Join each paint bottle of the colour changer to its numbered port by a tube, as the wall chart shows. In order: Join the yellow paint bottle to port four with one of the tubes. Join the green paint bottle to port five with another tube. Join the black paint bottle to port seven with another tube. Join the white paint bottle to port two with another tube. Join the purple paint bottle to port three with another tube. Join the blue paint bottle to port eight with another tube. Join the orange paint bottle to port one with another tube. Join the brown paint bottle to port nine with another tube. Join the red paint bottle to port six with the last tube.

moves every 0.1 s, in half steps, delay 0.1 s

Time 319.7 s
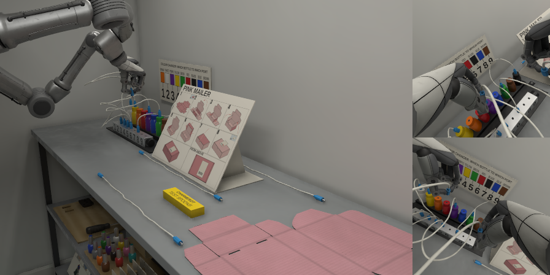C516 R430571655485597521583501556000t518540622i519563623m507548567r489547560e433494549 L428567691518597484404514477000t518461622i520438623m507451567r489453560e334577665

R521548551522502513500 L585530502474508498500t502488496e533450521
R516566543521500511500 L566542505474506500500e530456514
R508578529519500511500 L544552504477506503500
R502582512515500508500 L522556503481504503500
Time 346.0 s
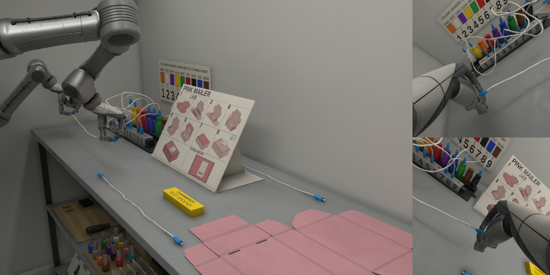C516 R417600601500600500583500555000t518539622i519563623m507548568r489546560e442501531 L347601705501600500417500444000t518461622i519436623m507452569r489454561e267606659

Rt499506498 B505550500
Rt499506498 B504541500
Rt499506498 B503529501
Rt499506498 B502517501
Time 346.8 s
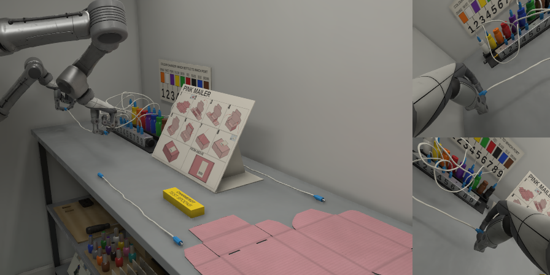C516 R408600617500600500583500555000t518539622i519563623m507548568r489546560e433501548 L338600722500600500417500444000t518461622i519436623m507452569r489454561e258606676

Rt499506498
Rt499506498
Rt499506498
Rt499506498
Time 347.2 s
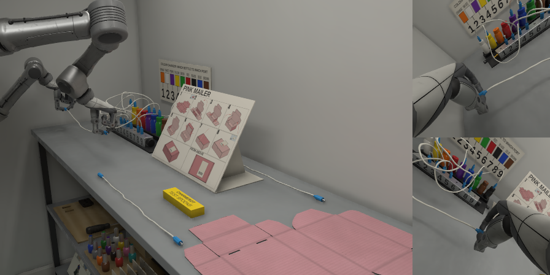C516 R408600618500600500583500555000t518539622i519563623m507548568r489546560e433501548 L337600722500600500417500444000t518461622i519436623m507452569r489454561e258606676

Rt499506498
Rt499506498
R499500496t499506498 L499500496
R490518470t499506498 L492518473
R482542439t499506498 L484542443
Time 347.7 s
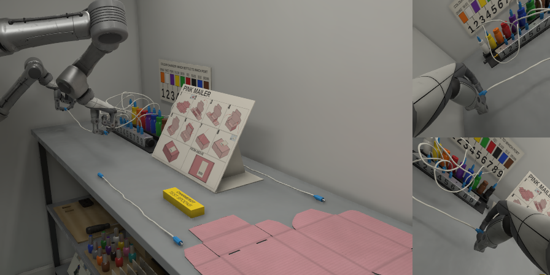C516 R408600618500600500583500555000t518539622i519563623m507548568r489546560e433502548 L338600722500600500417500444000t518461622i519436623m507452569r489454561e258606676

R480566428t499506498 L483564435500502500500
R484580441t499506498 L485578445
R489578464t499506498 L491578466
R494566483t499506498 L494568483
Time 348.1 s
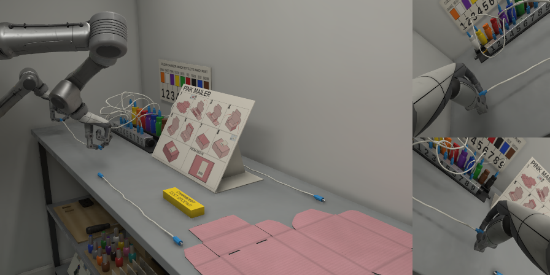C516 R404615604500600500583500555000t518539622i519563623m507548568r489546560e435516542 L334615710500600500417500445000t518461622i519436623m507452569r489454561e248610658

R497550494t499506498 L497550494
R498536498t499506498 L498536498
R498518498t499506498 L498520500
Rt499506498
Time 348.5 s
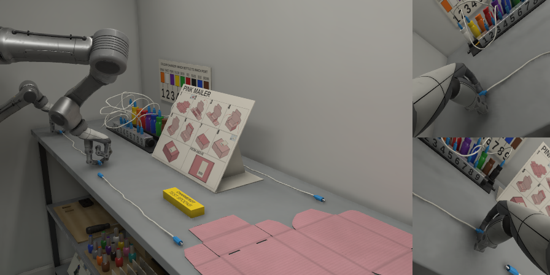C516 R404625603500600500583500555000t518539622i519563623m507548568r489546560e434523542 L334625709500600500417500445000t518461622i519436623m507452569r489454561e246611653

R498500500t499506498
Rt499506498
Rt499506498e499496510
Rt499506498e500480526
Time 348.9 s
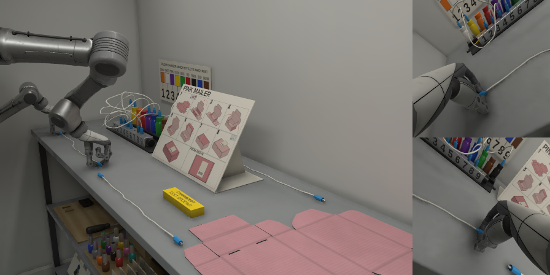C516 R404626603500600500583500555000t518539622i519563623m507548568r489546560e434523542 L334626709500600500417500445000t518461622i519436623m507452569r489454561e246611653

Rt499506498e499464548
Rt499506498e497456562
Rt499506499e493458566
Rt499506499e493472550
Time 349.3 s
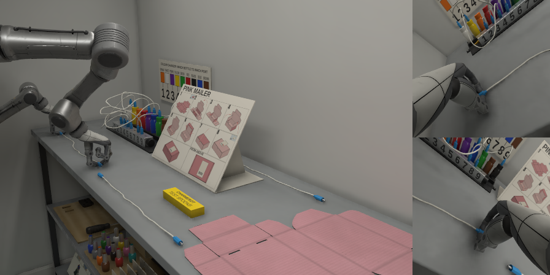C516 R404626603500600500583500556000t518539622i519563623m507548568r489546560e434515554 L334626709500600500417500445000t518461622i519436623m507452569r489454561e246611653

Rt499506498
Rt499506498
Rt499506498
Rt499506498
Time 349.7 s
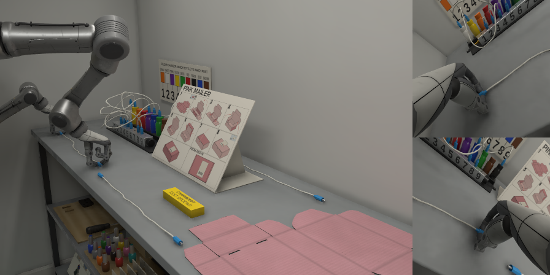C516 R404626603500600500583500555000t518539622i519563623m507548568r489546560e433513557 L334626709500600500417500445000t518461622i519436623m507452569r489454561e245610653

Rt499505498i501495498
R498498500493500495500t499504499i501496499 L500498498509500505500t500495499i500504499m500499499r500499500
R498500500480500487500t499504499m500500501r500500501 L501500496520500513500t500496499i500503499
R498500502473500480500t499503499i500497499 L501500496528500518500m500500501r500500501
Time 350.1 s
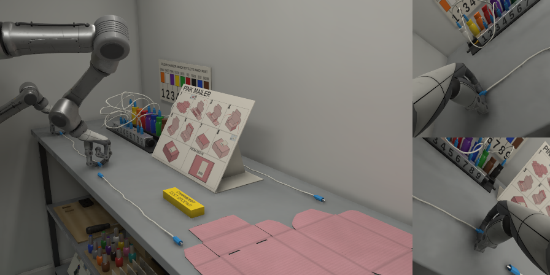C516 R404625603504600494583500555001t518539622i519563623m507548568r489546560e432513562 L334625709496600507417500445001t518461622i519436623m507451568r489454561e246611653

R495500503471500480500t499503499m500500502r500500502 L501500496529500520500t500497499m500501502
R495502503471500480500t499503499m500499502r500499502 L501502496529500520500i500502500m500501502r500501502
R496502501469500479500t499503499i500498499m500499502r500499502 L501502496529500520500m500500502
R496502499469500479500t499503499m500500502r500499502 L501504496529500520500m500500502r500501502
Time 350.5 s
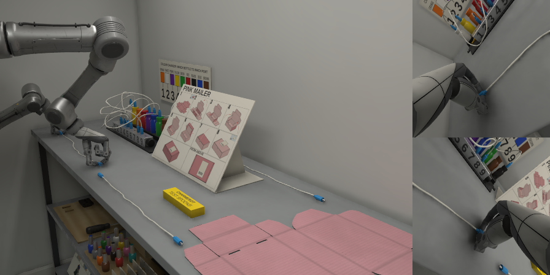C516 R404625603518594473583500555001t518538622i519563623m507548570r489545562e427514578 L334625709482594528417501445001t518461622i519436623m507452570r489455563e248611652

R498504500469500479500t499503499m500500502 L501504496529500520500m500500502
R498504502471500480500t499502500r500500501 L501504496529500520500
R498504502471500480500t499502500m500500501r500500501 L501504496529500522500m500500501r500500501
R498504502469500479500t499502500m500500501 L501504496529500522500
